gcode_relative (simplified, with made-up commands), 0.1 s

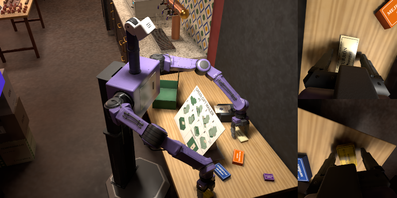R 580 -248 20, 11 -4 -99, -34 -94 0, 82. L 656 263 24, 19 -20 -96, -72 -69 0, 87. Base. Camera 678 -1051 1279, -36 69 -62, 90 44 -3

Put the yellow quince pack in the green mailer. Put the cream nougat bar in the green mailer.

G4 P0
